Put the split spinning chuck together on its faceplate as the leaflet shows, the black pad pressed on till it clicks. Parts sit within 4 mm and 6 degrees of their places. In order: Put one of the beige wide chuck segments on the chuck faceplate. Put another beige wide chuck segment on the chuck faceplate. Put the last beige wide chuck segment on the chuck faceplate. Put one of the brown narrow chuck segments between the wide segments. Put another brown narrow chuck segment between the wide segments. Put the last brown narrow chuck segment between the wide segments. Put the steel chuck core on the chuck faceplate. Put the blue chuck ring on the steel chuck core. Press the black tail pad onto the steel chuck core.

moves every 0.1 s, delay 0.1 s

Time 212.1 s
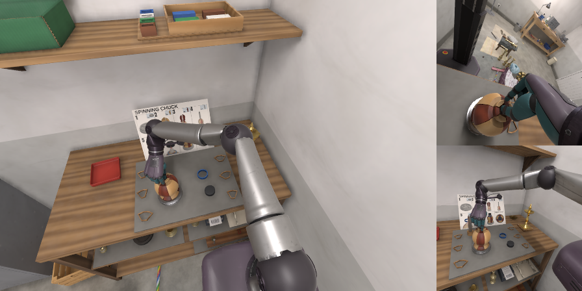C549 R441683356499600502493502400009t516527625i516558627m507545563r490543556l478542551e516607347

R501481500500501501500t499494499i500510498m500499506r500497504l501498504e503494500
R497478507500504503500t500501500m500500506r500498504l501499504e503495500
R493478516500508506500t500502500m500500505r500499505l501499504e504496500
R485481530502517512500m499500503e511500502
R480486541504526518500e521504505
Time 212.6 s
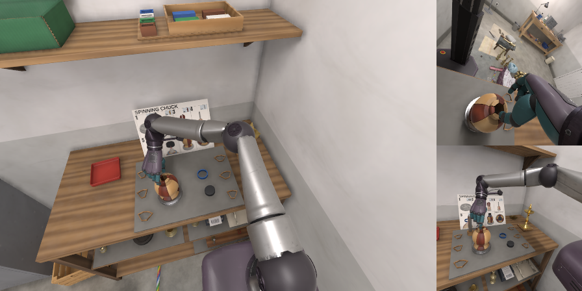C549 R439676358497600502490501401031t515515624i515578625m507544573r490540564l479539558e517605347

R477491547507533523500m500500501
R476495548509537525500
R475497547512538525500
R475499546514538525500
R474500545516537522500
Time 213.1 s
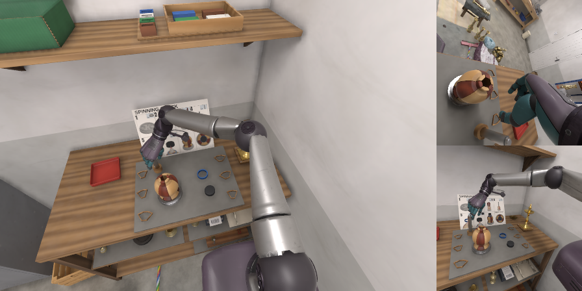C549 R430673375474595516452502413030t515516624i515578625m506544574r490540566l479539559e528605349

R475502544517534520500
R476504540515529516500
R479507536513523512500
R484511526509515508500
R490513515506509505500
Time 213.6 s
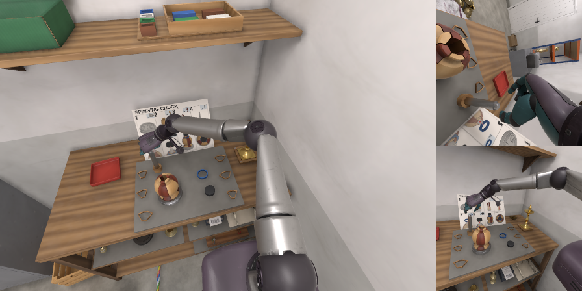C549 R419674393466582547419500441030t515516624i515578625m506544574r490540566l479539559e533605349

R496511506
hold
R501502500
hold
hold
